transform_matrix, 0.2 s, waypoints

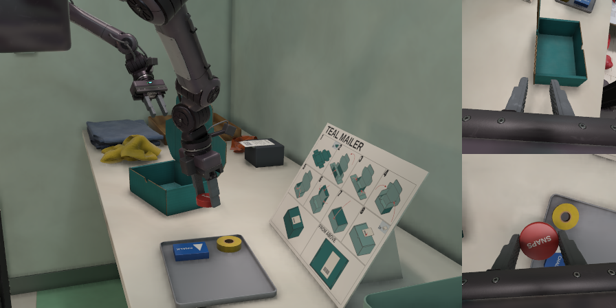R 349 -336 115, 21 0 -98, 0 -100 0, 55. L 489 178 217, -1 -74 -67, -100 1 1, 32. Base. Camera -248 -1268 535, 56 78 -27, 82 -58 1
right matrix: 0.977 -0.002 0.213 0.349 -0.002 -1.000 0.003 -0.336 0.213 -0.004 -0.977 0.115; gripper: 0.055
left matrix: 0.001 -1.000 -0.007 0.489 -0.672 0.005 -0.741 0.178 0.741 0.005 -0.672 0.217; gripper: 0.032
base: 0.000 0.000 0.000

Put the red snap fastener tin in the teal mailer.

right matrix: 0.979 -0.006 0.204 0.367 -0.005 -1.000 -0.005 -0.275 0.204 0.004 -0.979 0.115; gripper: 0.051
left matrix: 0.000 -1.000 -0.007 0.489 -0.672 0.005 -0.741 0.178 0.741 0.005 -0.672 0.217
base: 0.000 0.000 -0.001
